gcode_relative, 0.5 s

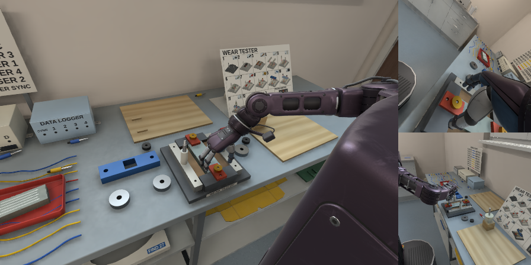R 417 -106 84, 0 0 -100, 8 100 0, 67, tips 12 -1 104, 20 79 106, 5 78 106, -8 34 51, -18 33 47. Base. Camera 82 154 514, 69 -39 -61, -44 -90 7

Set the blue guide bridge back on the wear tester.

G91 G1 X24.3 Y36.1 Z36.6 A0.0 B0.0 C-19.2 S68.3
M100 (ring) 0.1 0.2 2.3
M100 (little) -0.2 -0.2 1.3
